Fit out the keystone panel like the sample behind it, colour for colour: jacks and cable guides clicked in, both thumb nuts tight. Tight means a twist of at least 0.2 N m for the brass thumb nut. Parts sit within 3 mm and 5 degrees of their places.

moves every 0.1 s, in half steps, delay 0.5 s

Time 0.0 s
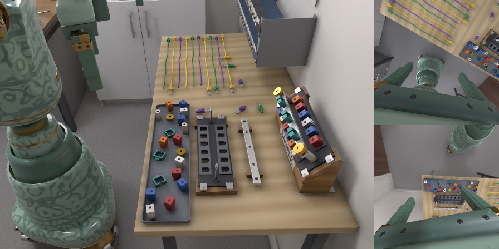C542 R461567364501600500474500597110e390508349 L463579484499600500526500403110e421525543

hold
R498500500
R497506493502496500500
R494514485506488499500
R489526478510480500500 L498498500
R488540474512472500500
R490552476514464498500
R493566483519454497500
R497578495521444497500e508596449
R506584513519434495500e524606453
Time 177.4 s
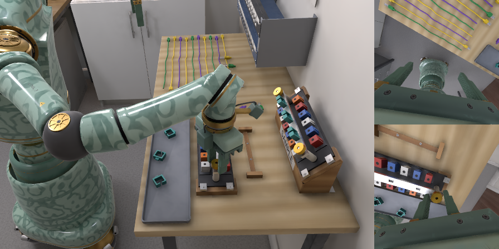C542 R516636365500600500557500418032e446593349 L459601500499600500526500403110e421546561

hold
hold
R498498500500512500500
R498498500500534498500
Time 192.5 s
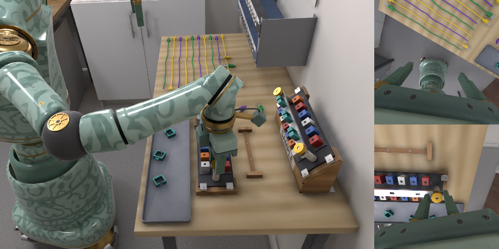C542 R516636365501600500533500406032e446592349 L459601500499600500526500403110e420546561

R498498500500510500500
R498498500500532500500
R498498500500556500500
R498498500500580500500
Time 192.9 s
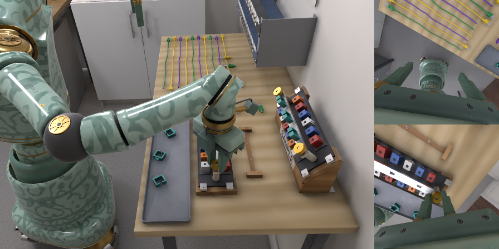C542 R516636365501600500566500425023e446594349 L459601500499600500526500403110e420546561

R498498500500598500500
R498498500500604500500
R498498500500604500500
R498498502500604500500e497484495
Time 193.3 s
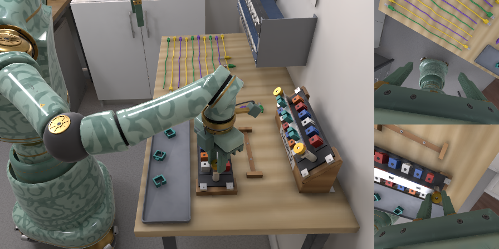C542 R516636365501600500553500415023e446593349 L459601500499600500526500403110e420546561

R498498502500604500500
R498498502500604500500
R498498502500604500500
R498498502500604500500
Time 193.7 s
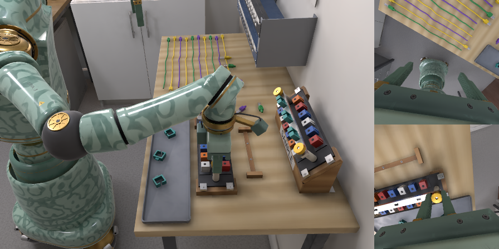C542 R516636365500600500484500401023e446592349 L459601500499600500526500403110e420546561

R500498502500604500500
R500498502498604500500
R500498502498604500500
R500498502500604498500
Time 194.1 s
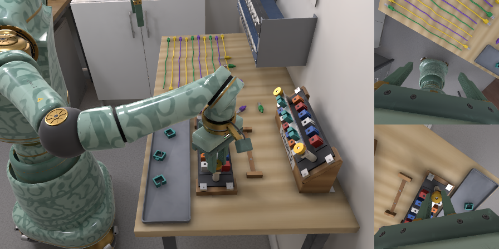C542 R516636365500600500420501440023e446589348 L459601500499600500525500403110e421546561

R500498502500604498500
R500498502500604498500
R500498502500604498500
R500498502500604500500
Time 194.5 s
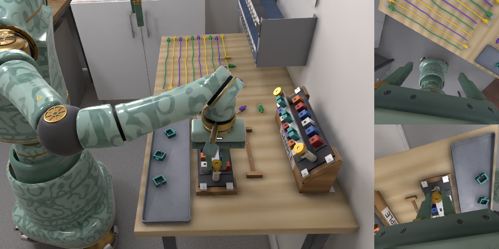C542 R516637365500600500401500513023e446588348 L459601500499600500525500403110e421546561

R502498500498604500500e502486502
R502498500498604500500
R502498500498604498500
R502498500498604498500
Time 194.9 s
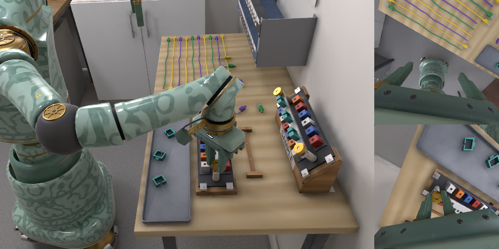C542 R516637365500600501439500579023e445587348 L459601500499600500526500403110e421546561

R502498500500604500500
R500498500500604500500
R500498498498604500500
R500498498498604500500
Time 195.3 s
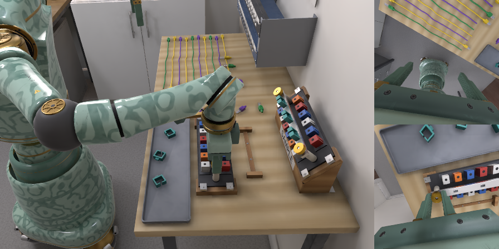C542 R516637365500600501511499599023e446585348 L459601500499600500526500403110e420546561

R500498498498600500500
R500496498498584500500
R500496498498562500500
R500496498498532500500
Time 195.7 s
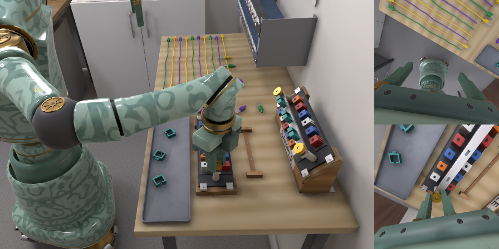C542 R516637365500600501577499563023e445584348 L459601500499600500526500403110e420546561

hold
hold
R500496498498500500510
R500496498498500500509
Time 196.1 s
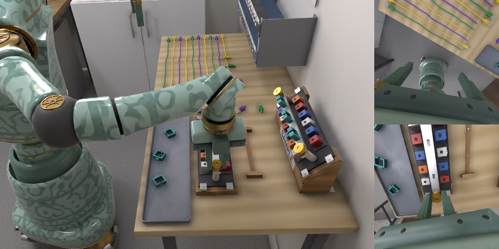C542 R516637365500600501600500502023e445583348 L459601500499600500526500403110e420546561

R498498500500498500500
R498500500500480500500
R498502500500456500500
R498500500500430500500
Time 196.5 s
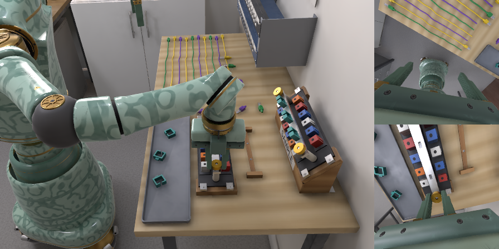C542 R516637365500600501600500492024e445583348 L459601500499600500526500403110e420546561

R498500500500408500500e502500500
R500498500500398500500
R500498500500396500500
R498500500500396500500
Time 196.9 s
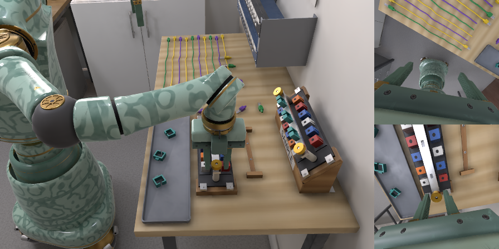C542 R516636365500600500600500502032e445583348 L459601500499600500526500403110e420546561

R498500500500396500500
R500498500500396500500
R500498500500396500500
R500498500500396500500
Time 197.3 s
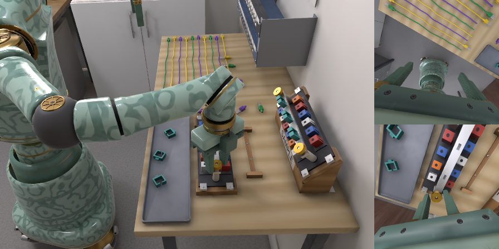C542 R516637365500600500576500565032e445583348 L459601500499600500526500403110e420546561

R498498500500396500500
R498500500500396500500
R498500500500396500500e502500500
R500498502500396500500
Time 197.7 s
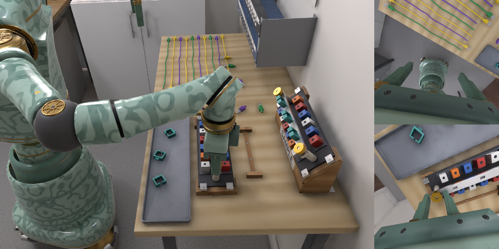C542 R516637365501600500509500600032e445585348 L459601500499600500526500403110e420546561

R500498502500396500500
R498500500500396500500
R498498500500396500500
R500498500500396500500
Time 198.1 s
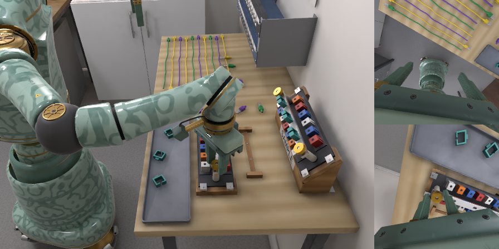C542 R516637365501600501437500578032e445587348 L459601500499600500526500403110e420546561

R500498500500396500500
R498498500500398500500
R498500500500396500500
R498500500500396500500
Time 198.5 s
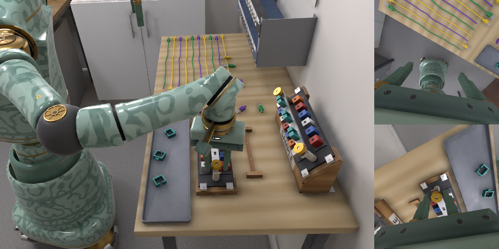C542 R516637365500600501401500511032e446588348 L459601500499600500526500403110e420546561

R500498500500396500500e500502500
R500498500500396500500
R500498500500396500500
R498498500500396500500
